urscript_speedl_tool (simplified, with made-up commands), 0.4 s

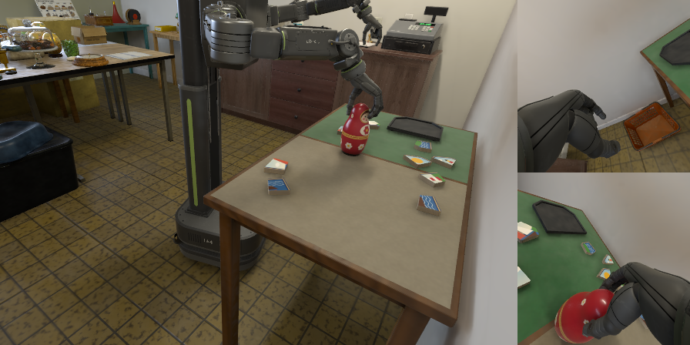R 316 280 832, 0 100 0, 99 0 -16, 46, tips 13 0 104, 17 59 105, 3 60 105, -10 54 102, -23 55 92. L 515 164 1463, 0 100 -1, -96 0 29, 26, tips 13 -13 105, 12 -66 105, 5 -36 62, -8 -34 55, -18 -33 50. Base. Camera 1205, 2 51 86, 100 -5 0

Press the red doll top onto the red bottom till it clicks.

right: speedl(in_tool([0.000, 0.001, -0.021, 0.00, 0.00, 0.00]), a=5)
right: rq_move(94)
right: set_thumb([0.002, -0.070, 0.004])
right: set_index([0.001, 0.039, 0.008])
right: set_middle([-0.003, 0.026, 0.006])
right: set_ring([0.000, 0.012, 0.002])
right: set_little([0.000, 0.007, 0.000])
left: speedl(in_tool([0.000, -0.001, 0.001, 0.00, 0.00, 0.00]), a=5)
left: rq_move(175)
left: set_thumb([0.000, 0.000, 0.000])
left: set_index([0.000, 0.000, 0.000])
left: set_middle([0.000, 0.000, 0.000])
left: set_ring([0.000, 0.000, 0.000])
left: set_little([0.000, 0.000, 0.000])
set_base([0.000, 0.000, 0.000])
